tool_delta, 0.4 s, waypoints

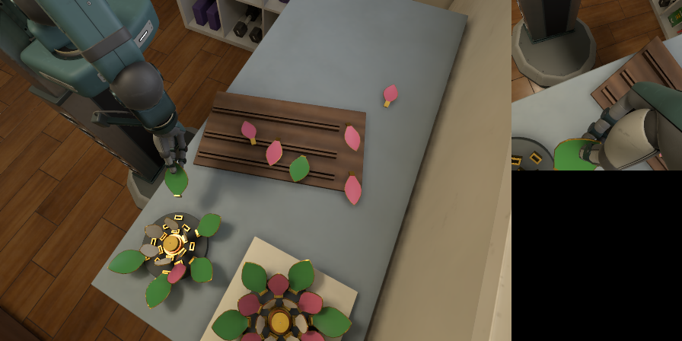R -213 539 241, -5 80 -60, 7 60 79, 0, tips 15 37 124, 21 51 126, 4 52 125. Base. Camera 710, -4 92 39, 100 4 0

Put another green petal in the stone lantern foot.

R518504548500500501501t501507497i500495498m500498499 B500500500
